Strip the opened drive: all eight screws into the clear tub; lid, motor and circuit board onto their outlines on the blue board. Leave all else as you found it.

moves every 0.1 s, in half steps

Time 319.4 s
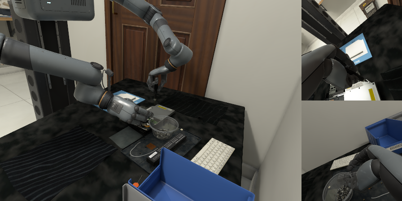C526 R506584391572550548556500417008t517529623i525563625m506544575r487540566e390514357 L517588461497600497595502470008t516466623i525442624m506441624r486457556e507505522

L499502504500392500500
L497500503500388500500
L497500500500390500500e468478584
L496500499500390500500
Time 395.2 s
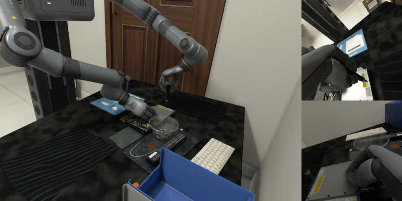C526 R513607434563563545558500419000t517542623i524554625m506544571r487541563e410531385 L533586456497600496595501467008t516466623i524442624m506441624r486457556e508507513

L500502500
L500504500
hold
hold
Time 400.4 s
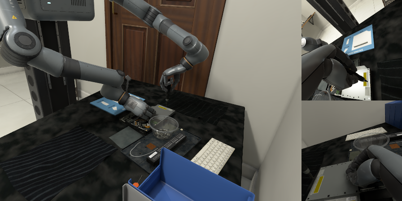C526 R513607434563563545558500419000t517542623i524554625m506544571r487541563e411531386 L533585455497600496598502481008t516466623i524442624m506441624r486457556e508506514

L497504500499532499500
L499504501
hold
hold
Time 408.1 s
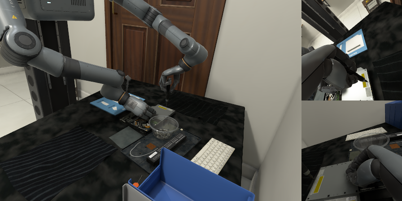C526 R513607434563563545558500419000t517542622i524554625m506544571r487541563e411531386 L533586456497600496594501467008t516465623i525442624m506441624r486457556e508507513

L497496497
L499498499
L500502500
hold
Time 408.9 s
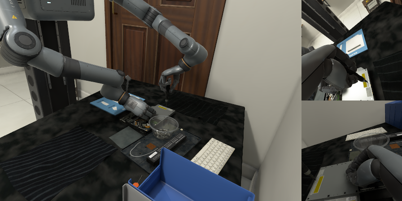C526 R513607434563563545558500419000t517542623i524554625m506544571r487541563e411531386 L532586456497600496594501467008t516465623i525442624m506441624r486457556e508507513

L501498501
L500496503
L499498501
L500502500
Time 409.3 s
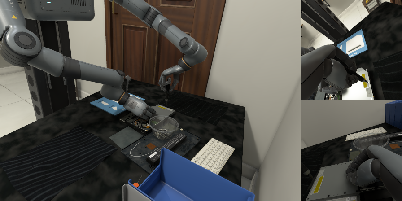C526 R513607434563563545558500419000t517542622i524554625m506544571r487541563e411531386 L532585456497600496594501467008t516465623i525442624m506441624r486457556e508507513

hold
Lt505465483m500520489
Ri500497499 L500500500
hold
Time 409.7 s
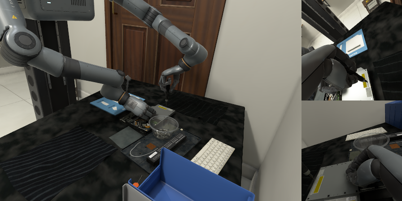C526 R513607434563563545558500419000t517542623i524554625m506544571r487541563e411531386 L532585456497600496594501467008t516466623i525442624m506441624r486457556e508507513

hold
hold
hold
L503502500500480503500
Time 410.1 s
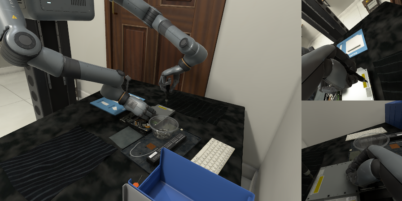C526 R513607434563563545558500419000t517542623i524554625m506544571r487541563e411531386 L532586456497600496595501469008t516466623i525442624m506441624r486457556e508507513

L503504500500458503500
L500504503500428500500
L497502503500404500500e482500575
L496502501500394500500
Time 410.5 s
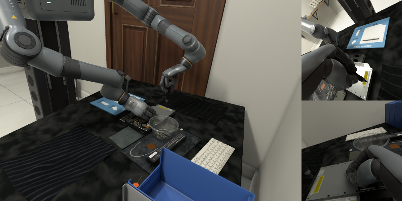C526 R513607434563563545558500419000t517542623i524554625m506544571r487541563e411531386 L532586456499600495596502527008t516466623i525442624m506441624r486457556e506507523

L494502500500392500500
L494502500500392500500
L496502499500392500500
L496502496500396500500e461476577
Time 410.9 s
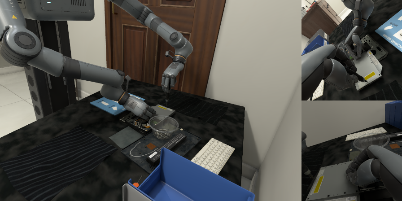C526 R513607434563563545558500419000t517542623i524554625m506544571r487541563e411531386 L531585456503600497547501588008t516466623i525442624m506441624r486457556e497506542

L494502494500404497500e462484561
L497502494499412499500e454508547
L501502499499418499500e442534533
L501502501499418499500t506465482
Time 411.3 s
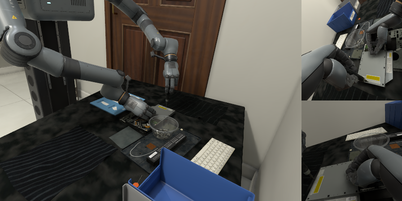C526 R513607434563563545558500419000t517542623i524554625m506544571r487541563e411531386 L531585455505600499484501599008t516466623i525442624m506441624r486457556e488507553

L503502503499416499500e404592501
L501504501500408497500
L499502499500396497500
L499500496500390497500
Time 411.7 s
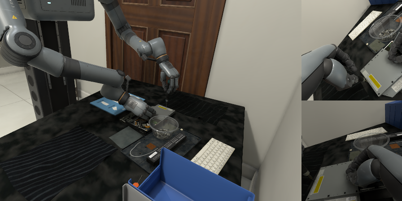C526 R513607434563563545558500419000t517542623i524554625m506544571r487541563e411531386 L532585455504600502423502564008t516466623i525442624m506441624r486457556e465529548

L500500494503390497500
L500500494503390497500
L500502494501390499500e465544379
L499502496501390499500e505524392
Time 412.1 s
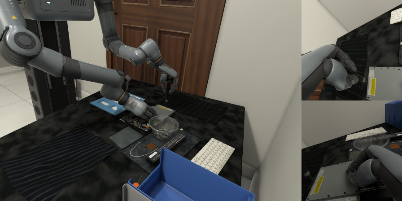C526 R513607434563563545558500419000t517542623i524554625m506544571r487541563e411531386 L532585454501600504401502487008t516466623i525442624m506441624r486457556e451543523

L500502497503392500500e539508409
L503498500503404500500e549500422
L504492499501428499500
L504490499503482500500
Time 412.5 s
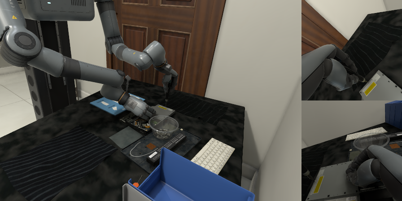C526 R513607434563563545558500419000t517542623i524554625m506544571r487541563e410531386 L532584454499600505424502435008t517466623i525442624m506441624r486457556e458544506

L500492497503550503500
Ri500498499 L500496500501596504500
L500498500500610506500
L500498497499612504500
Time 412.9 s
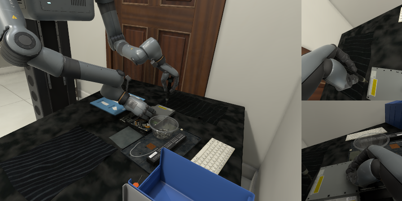C526 R513607435563563545558500419000t517543622i524554625m506544571r487541563e411531386 L533583454500600507400500496008t517466623i525442624m506441624r486457556e459542523

L500498497496612504500e528452614
L499498499496612504500
L499496501496612504500
L500496503496608504500e584402583
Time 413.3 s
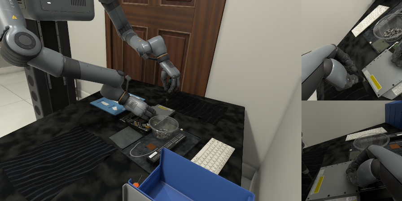C526 R513607435563563545558500419000t517543622i524554625m506544571r487541563e411531386 L532584454502600505430498571008t517466623i525442624m506441624r486457556e468529545

L504496504494600503500
L506498506496594504500
L504496499496588504500
L500494492496586504500
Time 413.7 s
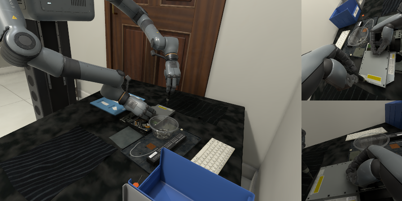C526 R513607435563563545558500419000t517543622i524554625m506544571r487541563e411531386 L533584454503600502492499600008t517466623i525442624m506441624r486457556e488507552

L496496493496588504500
L496498499496590504500
L499498501494596506500
L501498504494604506500
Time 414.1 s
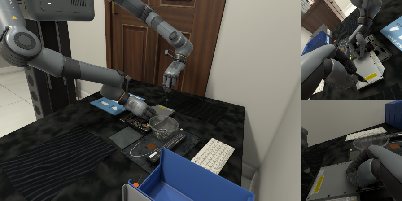C526 R513607435563563545558500419000t517543622i524554625m506544571r487541563e411531386 L532584455500600498557501582008t517466623i525442624m506441624r486457556e499504542

L504498504494612506500
L504498504494614503500
L501498501496612501500e537498402
L501500501497612500500
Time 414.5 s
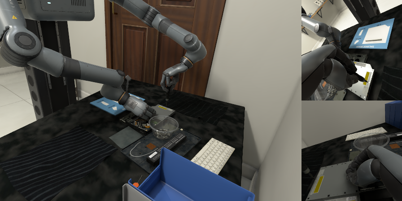C526 R513607434563563545558500419000t517543622i524554625m506544571r487541563e411531386 L533585456497600496597504522008t517466623i525442624m506441624r486457556e506506523

L503500500499600499500
L500502500499570499500
L499504501499540499500
L499504501
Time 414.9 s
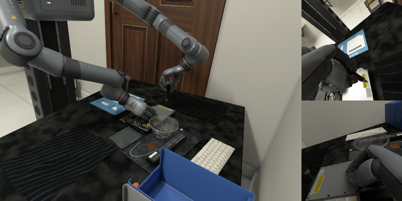C526 R513607434563563545558500419000t517543622i524554625m506544571r487541563e411531386 L533585456496600496594503467008t517466623i525442624m506441624r486457556e509506512

L500504500
L500502500501500499500
hold
hold
L501498499
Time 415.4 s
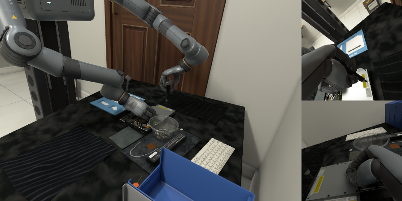C526 R513607434563563545558500419000t517543622i524554625m506544571r487541563e411531386 L533585456496600496594502467008t517466623i525442624m506441624r486457556e509506512

L501496499
L500500500
L500502500
hold
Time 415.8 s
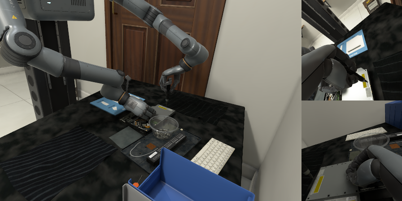C526 R513607434563563545558500419000t517543622i524554625m506544571r487541563e411531386 L533585456496600496594502467008t517466623i525442624m506441624r486457556e509506512

hold
hold
L500504500500482500500e502496510
L499504501500458500500
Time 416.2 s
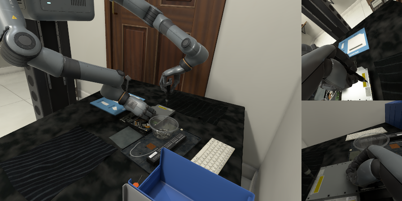C526 R513607434563563545558500419000t517543622i524554625m506544571r487541563e411531386 L533586456497600496597502476008t517466623i525442624m506441624r486457556e509506512

Ri500497499 L497502503500428500500
L497502503500402500500
L496502501500392500500
L494502500500390500500e466490598
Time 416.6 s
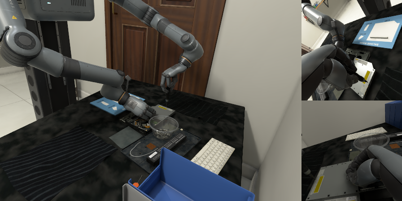C526 R513607434563563545558500419000t517543622i524554625m506544571r487541563e411531386 L532586456500600495589502546008t517465623i525442624m506441624r486457556e505506527

L494502500500390500500
L494502497499392499500
L496502496499400499500
L494502494500410500500
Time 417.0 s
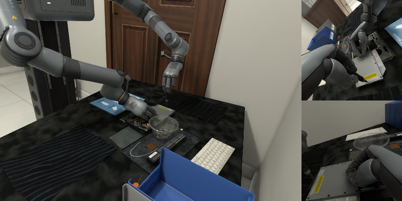C526 R513607435563563545558500419000t517543622i524554625m506544571r487541563e411531386 L531585455504600497531501595008t517465623i525442624m506441624r486457556e497502546

L496502496500414500500e454510547
L501502499499420499500e438540537
L504502501497420497500
L504502504499418499500e407588509
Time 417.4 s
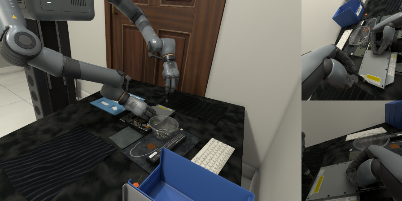C526 R513607434563563545558500419000t517543622i524554625m506544571r487541563e411531386 L531585455505600499471502596008t517465623i525442624m506441624r486457556e485508553

L501500501499410499500
L500500500500398497500
L499500496501390496500
L500500494503390497500
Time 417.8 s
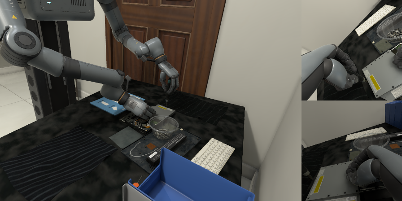C526 R513607434563563545558500419000t517543622i524554625m506544571r487541563e411531386 L532585455504600502413502549008t517465623i525442624m506441624r486457556e462532544

L500500494503390497500
L501500496503388497500e461552377
L500502497501388499500e488532381
L500502497501390499500e529514399
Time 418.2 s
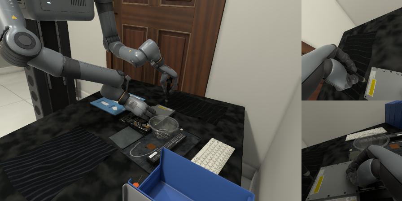C526 R513607434563563545558500419000t517542622i524554625m506544571r487541563e411531386 L532585454500600504405502469008t517466623i525442624m506441624r486457556e452544519

L501498499504402499500e543502416
L504492501503426500500
L503490500501476501500
L501492496503544503500
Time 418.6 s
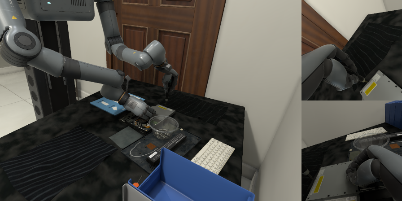C526 R513607434563563545558500419000t517543622i524554625m506544571r487541563e410531386 L533584454498600505421502439008t517465623i525442624m506441624r486457556e458544506

L501496499501592504500
L500498500500610506500
L500498497500612506500
L499498496497614506500e528454614
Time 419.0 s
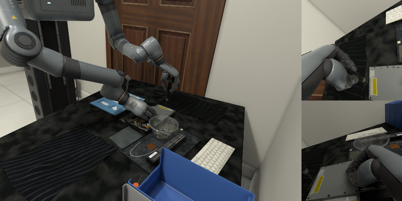C526 R513607434563563545558500419000t517543622i524554625m506544571r487541563e411531386 L533583453500600507401499515008t517465623i525442624m506441624r486457556e459541527

L500498497494614506500
L500498503494612506500
L503496506494608503500e581404586
L506496506494598503500
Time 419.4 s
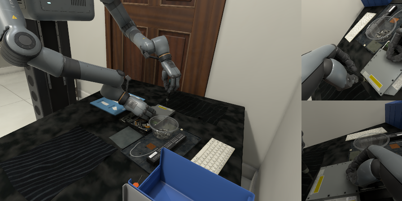C526 R513607435563563545558500419000t517543622i524554625m506544571r487541563e411531386 L533584454503600504443498582008t517465623i525442624m506441624r486457556e472525548

L506496506496590504500
L503496500496590504500
L497496492496590504500e578432478
L497496492496590504500e558470461
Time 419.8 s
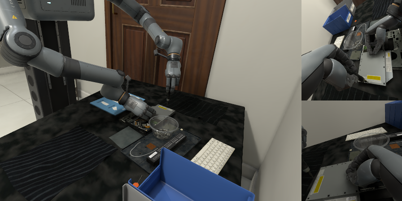C526 R513607434563563545558500419000t517543622i524554625m506544571r487541563e411531386 L532584454502600501507499600008t517465623i525442624m506441624r486457556e491505550

L496498496494592506500
L499498501494596506500
L503498506494604506500
L504500507494610506500
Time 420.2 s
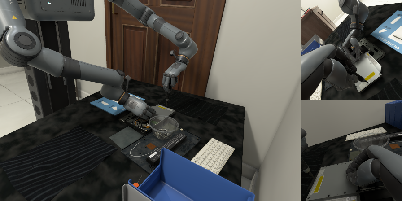C526 R513607435563563545558500419000t517543622i524554625m506544571r487541563e411531386 L533584455499600497572503569008t517465623i525442624m506441624r486457556e500507537

L503498503496612504500
L501498501496614501500e542492401
L501498501496614501500
L501500501497600500500
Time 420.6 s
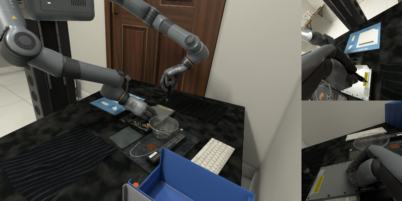C526 R513607434563563545558500419000t517543622i524554625m506544571r487541563e411531386 L533584456495600496600505492008t517465623i525442624m506441624r486457556e508506517

L500502500497570497500
L500504500499540496500
L500504503
hold
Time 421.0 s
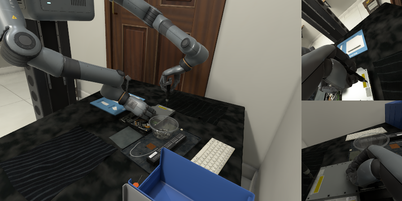C526 R513607434563563545558500419000t517543622i524554625m506544571r487541563e411531386 L533585456496600497594502467008t517465623i525442624m506441624r486457556e509507512

L500502500
hold
L499500499
hold
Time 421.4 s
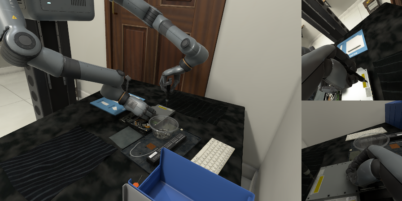C526 R513607434563563545558500419000t517543622i524554625m506544571r487541563e411531386 L533585456496600497594502467008t517465623i525442624m506441624r486457556e509507512

Lt505465483i499519491
hold
hold
L501502499
L501504499
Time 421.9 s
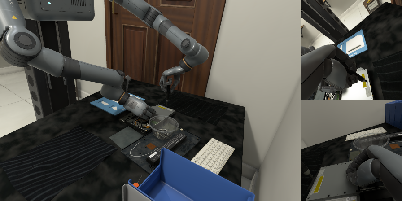C526 R513607434563563545558500419000t517543622i524554625m506544571r487541563e411531386 L533586456496600497594502467008t516466623i525442624m506441624r486457556e509507512

hold
hold
hold
L499502501500482500500
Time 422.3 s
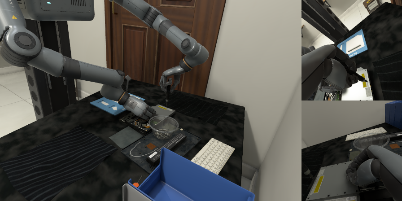C526 R513607434563563545558500419000t517543622i524554625m506544571r487541563e411531386 L533586456496600497595502469008t516466623i525442624m506441624r486457556e509507511

L499502501500458500500e497496528
L497502503500428500500
L497502503500404500500
L496502501500394500500
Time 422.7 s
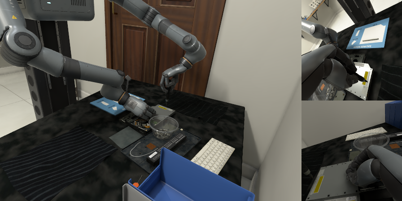C526 R513607434563563545558500419000t517543622i524554625m506544571r487541563e411531386 L532586456499600496596502527008t516466623i525442624m506441624r486457556e506507522

L494502500500390500500
L494502500499392499500e460486598
L496502499499390499500
L496502496500396500500
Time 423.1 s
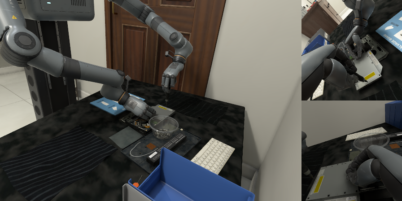C526 R513607434563563545558500419000t517543622i524554625m506544571r487541563e411531386 L531585456503600497547502588008t516466623i525442624m506441624r486457556e498504542

L494502494500406500500e458490560
L496502496499414499500e448514547
L501502499497420497500e437540536
L504502501499418499500
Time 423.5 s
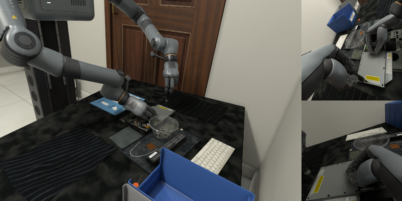C526 R513607434563563545558500419000t517543622i524554625m506544571r487541563e411531386 L531585455504600498484502599008t516466623i525442624m506441624r486457556e488507553

L504502504499416499500e405590502
L503502503500408497500
L499502499503398497500
L499504496503392497500
